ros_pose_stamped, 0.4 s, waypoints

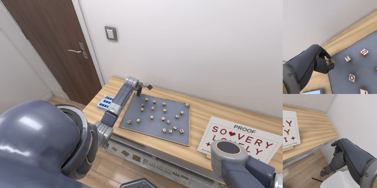R 335 -444 256, 0 0 -100, 68 -73 0, 72, tips 15 -12 123, 15 106 124, 6 44 75, -10 40 66, -22 39 60. L 595 369 63, 0 0 -100, -95 -32 0, 4, tips 15 -34 124, 16 -63 125, 7 -44 69, -9 -40 61, -21 -40 55. Base. Head 32 47. Camera 102 42 700, 58 36 -73, 53 -85 0
right_pose: {position: {x: 0.3346, y: -0.4443, z: 0.2565}, orientation: {x: -0.930, y: -0.367, z: 0.001, w: 0.001}}
right_gripper: {position: 0.0719}
right_thumb: {thumb_x: 0.0151, thumb_y: -0.0123, thumb_z: 0.1230}
right_index: {index_x: 0.0153, index_y: 0.1055, index_z: 0.1238}
right_middle: {middle_x: 0.0060, middle_y: 0.0438, middle_z: 0.0746}
right_ring: {ring_x: -0.0098, ring_y: 0.0404, ring_z: 0.0663}
right_little: {little_x: -0.0217, little_y: 0.0391, little_z: 0.0601}
left_pose: {position: {x: 0.5946, y: 0.3686, z: 0.0632}, orientation: {x: -0.813, y: 0.582, z: 0.000, w: 0.001}}
left_gripper: {position: 0.0043}
left_thumb: {thumb_x: 0.0150, thumb_y: -0.0337, thumb_z: 0.1240}
left_index: {index_x: 0.0156, index_y: -0.0625, index_z: 0.1250}
left_middle: {middle_x: 0.0069, middle_y: -0.0435, middle_z: 0.0689}
left_ring: {ring_x: -0.0094, ring_y: -0.0399, ring_z: 0.0609}
left_little: {little_x: -0.0208, little_y: -0.0399, little_z: 0.0555}
base: {forward: 0.0000, left: 0.0000, turn_left: 0.000}
head: {pan: 0.560, tilt: 0.821}

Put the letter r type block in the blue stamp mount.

right_pose: {position: {x: 0.3344, y: -0.4442, z: 0.2566}, orientation: {x: -0.930, y: -0.366, z: 0.001, w: 0.000}}
right_gripper: {position: 0.0717}
right_thumb: {thumb_x: 0.0149, thumb_y: -0.0120, thumb_z: 0.1231}
right_index: {index_x: 0.0156, index_y: 0.1056, index_z: 0.1242}
right_middle: {middle_x: 0.0060, middle_y: 0.0439, middle_z: 0.0747}
right_ring: {ring_x: -0.0098, ring_y: 0.0406, ring_z: 0.0665}
right_little: {little_x: -0.0213, little_y: 0.0398, little_z: 0.0608}
left_pose: {position: {x: 0.5406, y: 0.4460, z: 0.0860}, orientation: {x: -0.797, y: 0.603, z: 0.000, w: 0.003}}
left_gripper: {position: 0.0000}
left_thumb: {thumb_x: 0.0161, thumb_y: -0.0408, thumb_z: 0.1218}
left_index: {index_x: 0.0164, index_y: -0.0558, index_z: 0.1233}
left_middle: {middle_x: 0.0069, middle_y: -0.0446, middle_z: 0.0650}
left_ring: {ring_x: -0.0103, ring_y: -0.0408, ring_z: 0.0584}
left_little: {little_x: -0.0211, little_y: -0.0407, little_z: 0.0522}
